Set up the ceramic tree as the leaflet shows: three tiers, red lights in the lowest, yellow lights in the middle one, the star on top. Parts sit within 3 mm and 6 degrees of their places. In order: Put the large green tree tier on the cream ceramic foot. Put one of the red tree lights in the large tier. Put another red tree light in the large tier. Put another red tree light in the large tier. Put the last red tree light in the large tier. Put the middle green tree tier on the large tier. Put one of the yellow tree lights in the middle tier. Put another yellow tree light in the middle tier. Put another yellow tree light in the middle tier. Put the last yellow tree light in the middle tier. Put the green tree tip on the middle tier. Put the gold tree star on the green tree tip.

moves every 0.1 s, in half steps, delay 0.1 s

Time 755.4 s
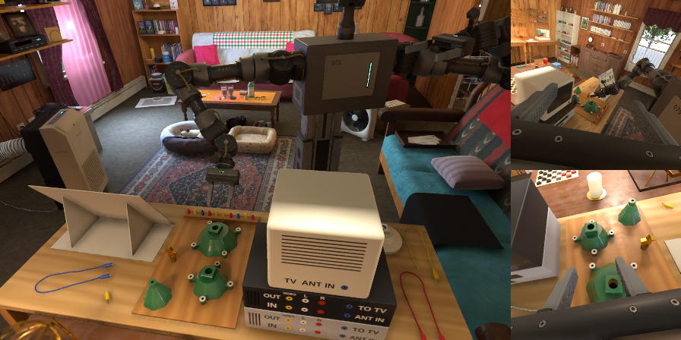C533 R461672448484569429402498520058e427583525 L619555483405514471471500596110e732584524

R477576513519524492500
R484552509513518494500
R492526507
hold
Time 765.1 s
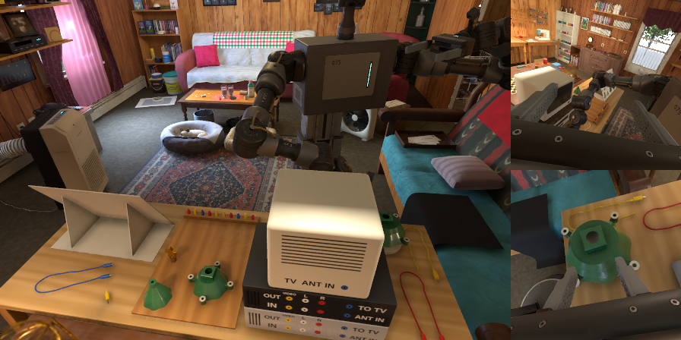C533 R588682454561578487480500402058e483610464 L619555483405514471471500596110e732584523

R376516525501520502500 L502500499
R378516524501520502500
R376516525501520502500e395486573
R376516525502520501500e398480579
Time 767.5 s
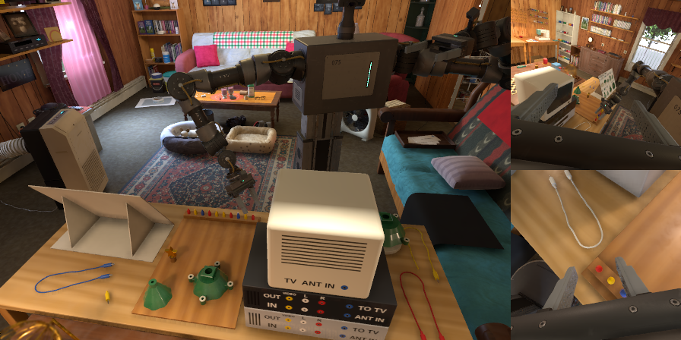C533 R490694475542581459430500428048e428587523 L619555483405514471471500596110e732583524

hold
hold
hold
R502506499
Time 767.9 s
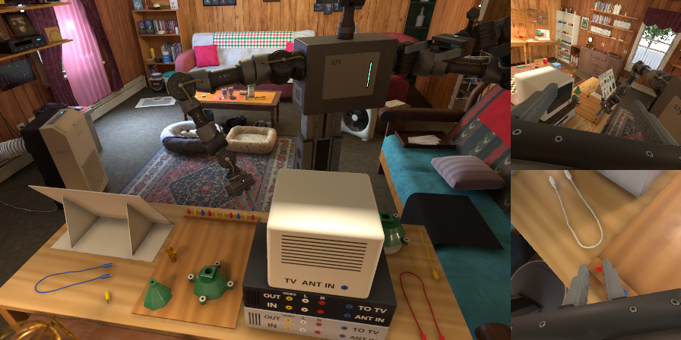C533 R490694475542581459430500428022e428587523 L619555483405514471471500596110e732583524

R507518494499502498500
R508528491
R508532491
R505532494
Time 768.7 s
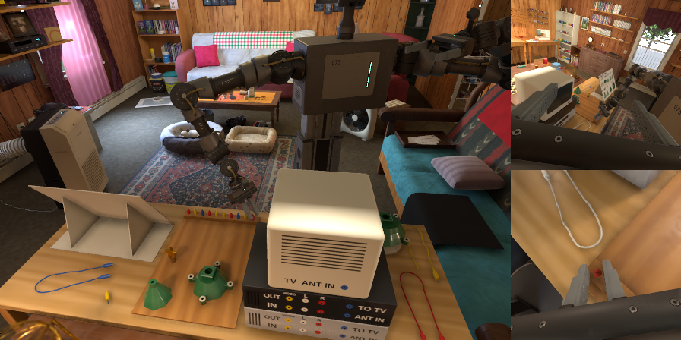C533 R491704474542581459430500429022e431595518 L619555483405514471471500596110e732583524

hold
hold
hold
R498500501500500500486
hold
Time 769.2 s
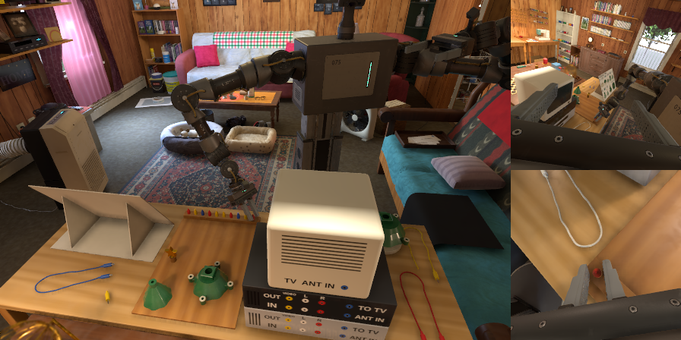C533 R491705473542581459430500429022e431596518 L619555483405514471471500596110e732583524

hold
hold
R501498502
R501488502
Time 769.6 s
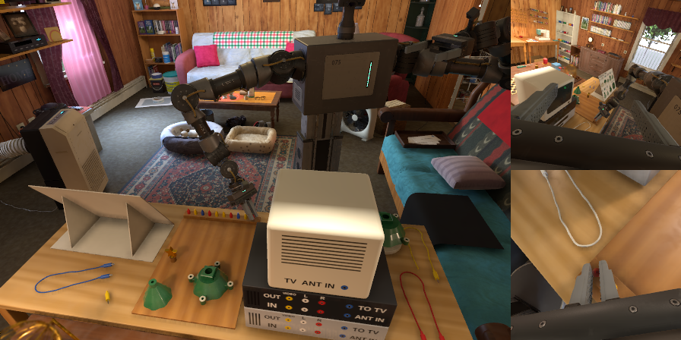C533 R491705473542581459430500429012e431595518 L619555483405514471471500596110e732584524

R502476499
R511462497
R527456492
R559458480500498500500
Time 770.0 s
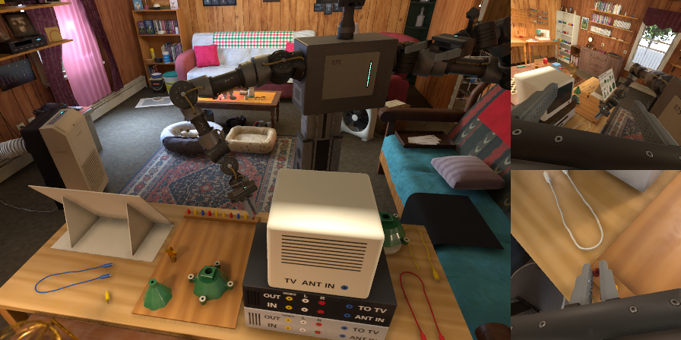C533 R493699473542581458430500429012e430592519 L619555483405514471471500596110e732584524

R589466469
R610476463e528534439
R616480461500498500500e537542428
R615482459500496500500
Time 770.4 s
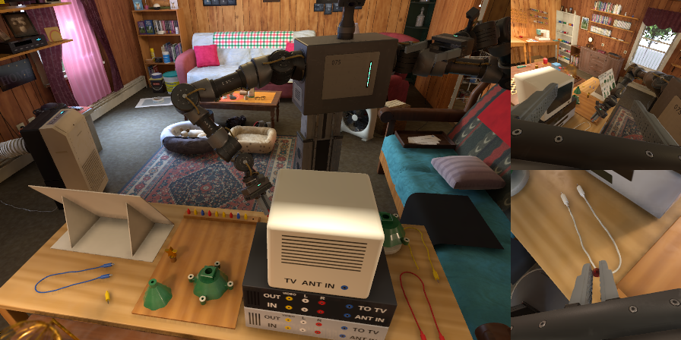C533 R511693466542581459430500428012e434597510 L619555483405514471470500596110e732583524

R616482461
R616482461
R614482462500498500500
R616482461
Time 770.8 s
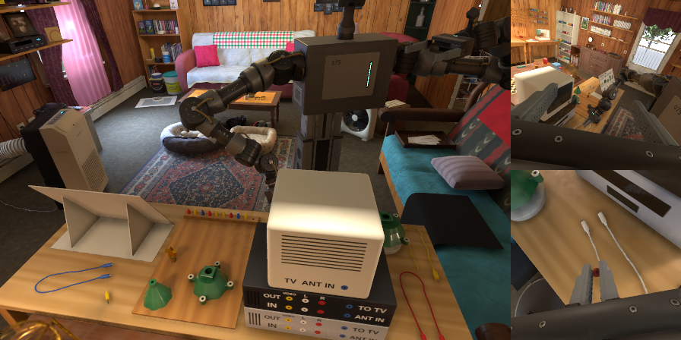C533 R533690459543581460432500427012e444606495 L619555483405514471470500596110e732584523

R616482461500496500500e590522404
R616482461
R614482462
R614482462501498502500
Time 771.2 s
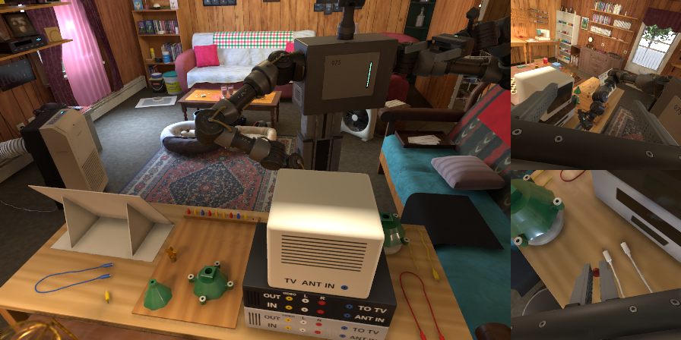C533 R555687451544581460433500426012e462609477 L619555483405514471470500596110e732584523

R614482464
R614482462500496500500
R614482462
R616482461
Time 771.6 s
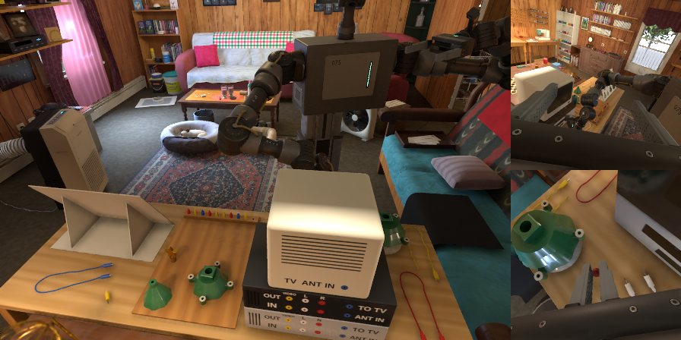C533 R576684443545581462435500424012e482610464 L619555483405514471470500596110e732584523

R616482463500498500500e622488455
R614486462
R614492462501496502500
R608506463
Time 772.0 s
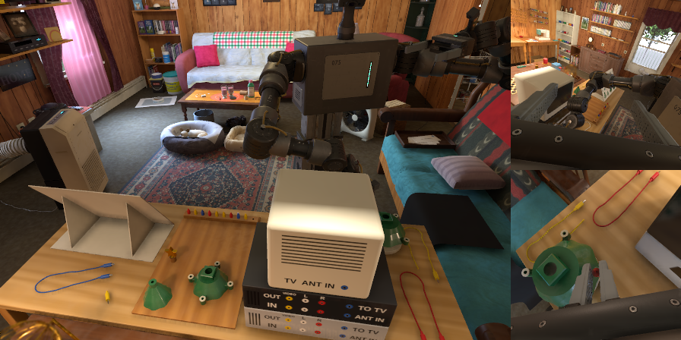C533 R598681435545581462436500423012e505609457 L619555483405514471470500596110e732584523

R595522469500498500500
R568532477499498498500
R540532488
R515522495
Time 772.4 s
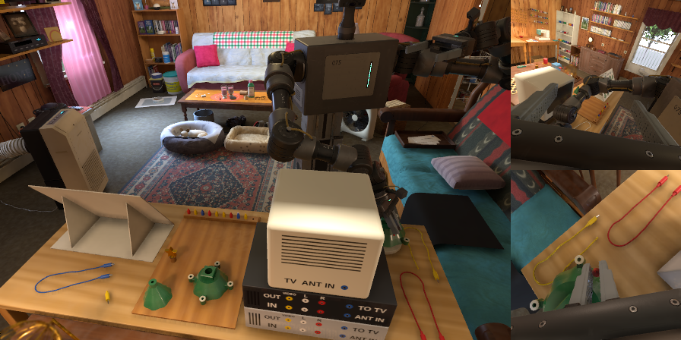C533 R612686430545581464437500422012e519612456 L620555483405514471470500596110e732584523

hold
hold
hold
hold
R511502503
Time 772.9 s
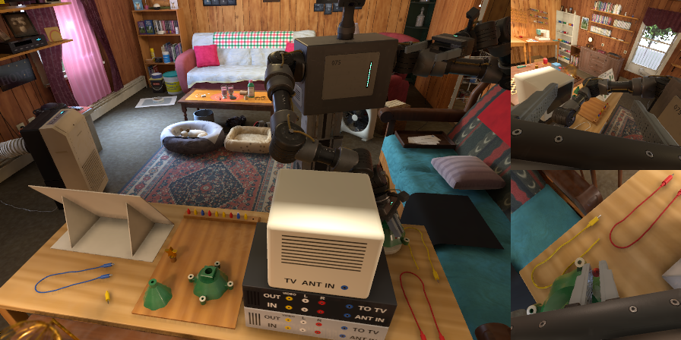C533 R613687430546581463437500422012e520612457 L619555483405514471471500596110e732584523

R523502506
R534502509
R536502508498500501500
R536502508
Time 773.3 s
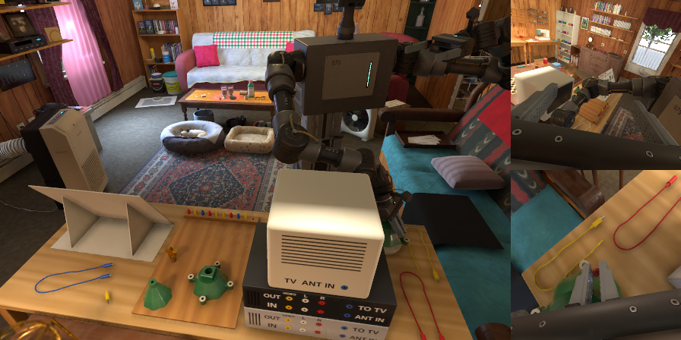C533 R617688431546581463437500422012e525613457 L619555483405514471470500596110e732584523

R531502505
R522500504
R516502504
R509506503
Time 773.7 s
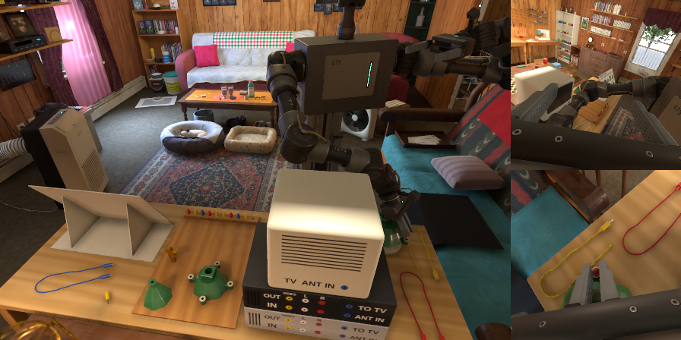C533 R623688432546581463437500422012e530614458 L619555483405514471470500596110e732584523

R502510501
R499512498
R498512499
R500514500
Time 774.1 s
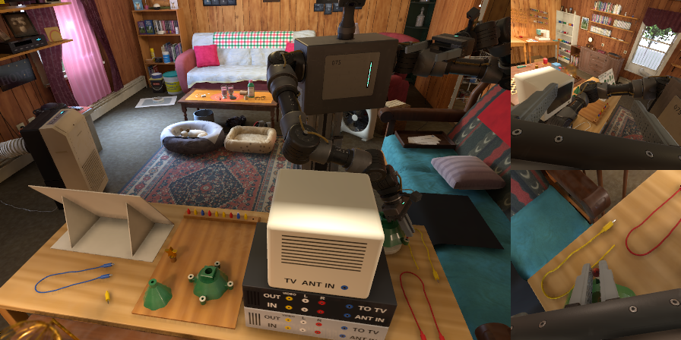C533 R624690432545581463437500422012e531615458 L619555483405514471471500596110e732584523

R501516502
R501518502
R498518501
hold
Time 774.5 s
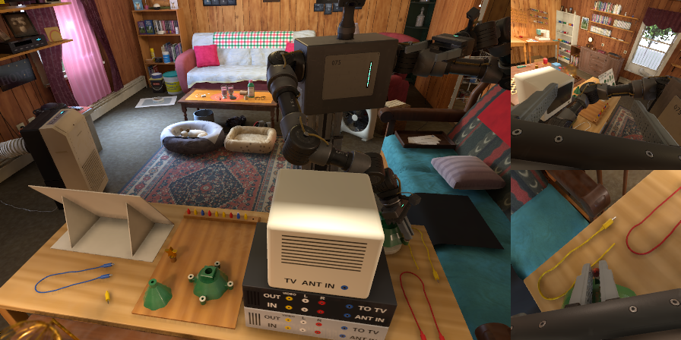C533 R624693432545581463437500422012e531617459 L619555483405514471471500596110e732584523

R501504502
hold
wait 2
R500500500500500500510
hold
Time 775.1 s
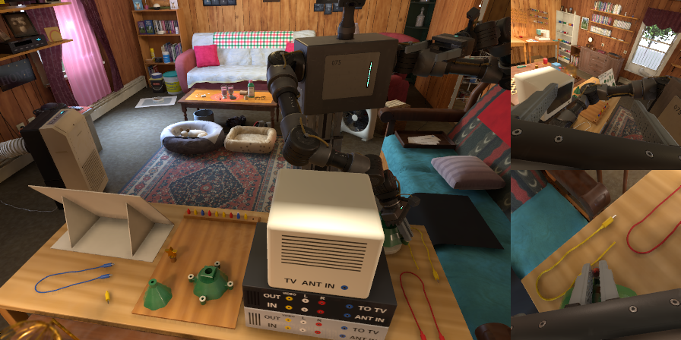C533 R624694432546581463437500422012e531617459 L619555483405514471471500596110e732584523

hold
hold
R500498500
R500484500
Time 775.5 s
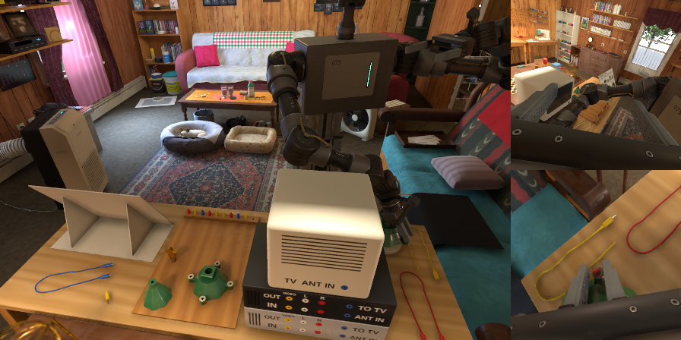C533 R624694432546581463437500422022e531617459 L619555483405514471471500596110e732584523

R496464501
R484436501
R461422501
R425434500500504500500
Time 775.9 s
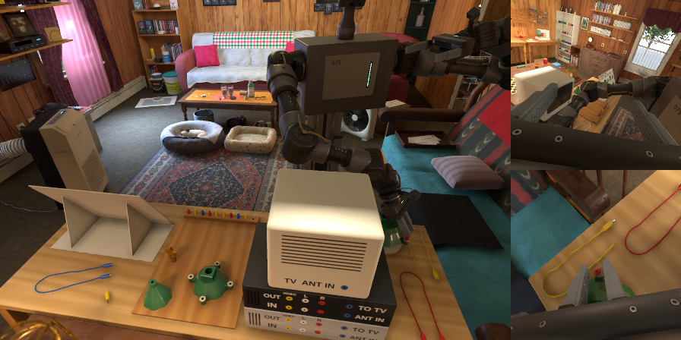C533 R621684433546581462437500422022e527612457 L619555483405513471471500596110e732584523

R394464503
R374494505501506502500
R370508506500506500500
R369516508500506500500e378496518
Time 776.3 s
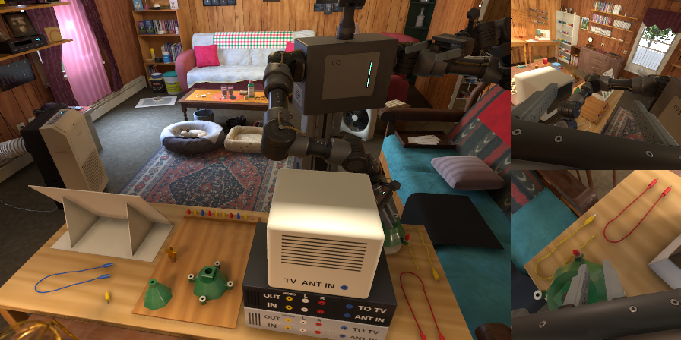C533 R600680434544581461434499425022e507609457 L619555483405514471471500596110e732584523

R371516509500508500500
R372514513500510500500
R372514518500512500500
R374516519500514500500
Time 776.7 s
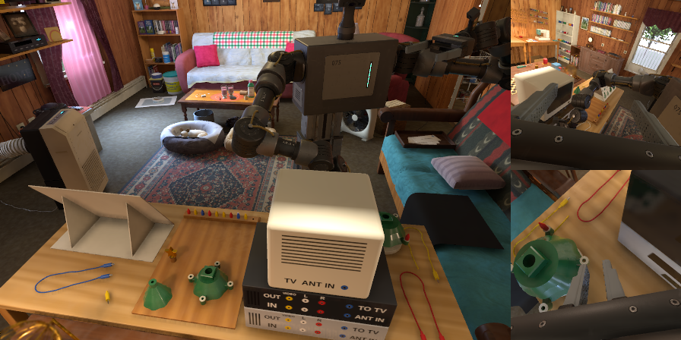C533 R576683436542580458430499429022e484609463 L619555483405513471471500596110e732584523

R373516523500514500500
R374516525500516500500
R375514529500520500500
R376514533500522500500
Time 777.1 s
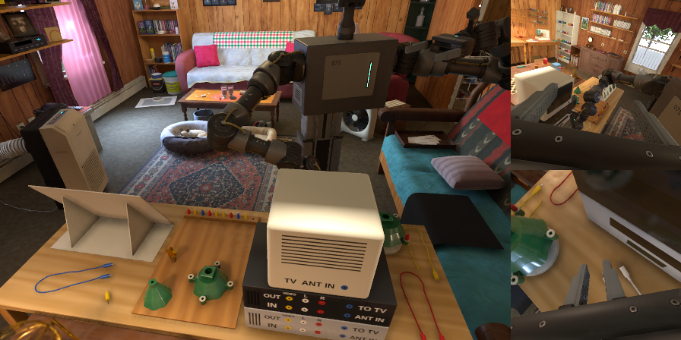C533 R552686442537581454423499437022e464609475 L619555483405514471471500596110e732584523

R377514535499524498500e406486583
R376516539498524499500
R377516541498528499500
R380514546498530501500
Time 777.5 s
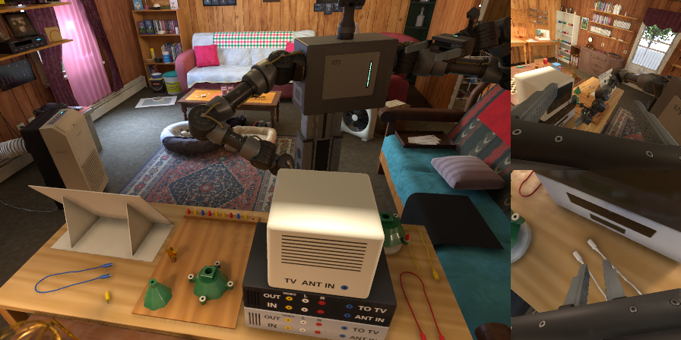C533 R529689449530580448413499450022e447606492 L619555483405514471471500596110e732584524

R381514548500530500500
R380514553498532501500
R383514556498534499500
R382514560498538499500
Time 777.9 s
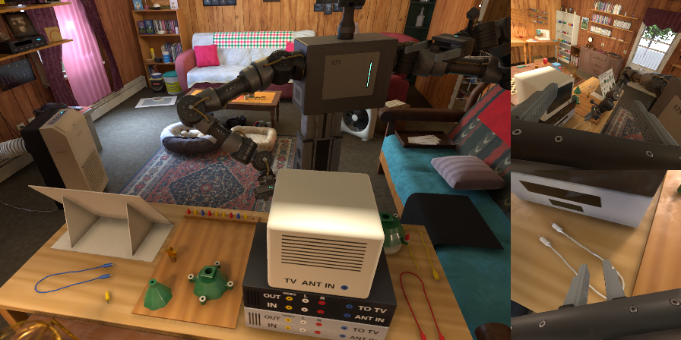C533 R507691459518580442405499469022e436602509 L619555483405514471471500596110e732584524

R385514562498538499500
R385514564498540501500
R388514565498540501500
R392514566498540499500
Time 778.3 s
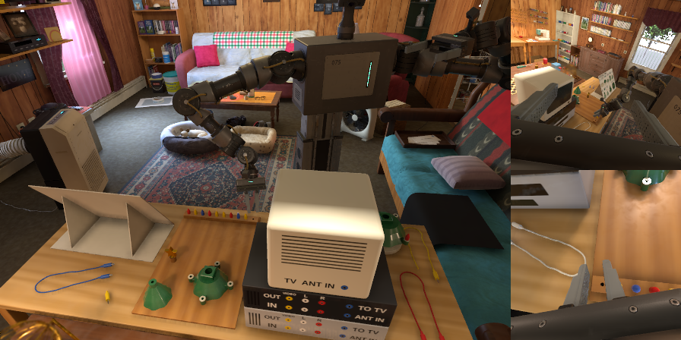C533 R485694472503579439400500494022e431598520 L619555483405514471471500596110e732584524

R401512561498538499500
R419510549498530501500
R443506534498522501500
R472504517
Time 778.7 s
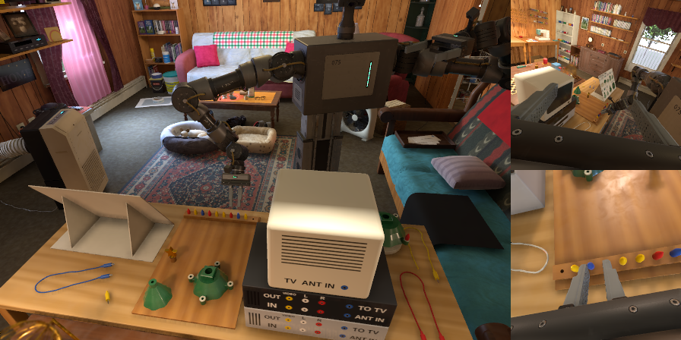C533 R470696482491579439401500514022e429596524 L619555483405514471471500596110e732584524

hold
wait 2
R500500500
R499502498
R498510486
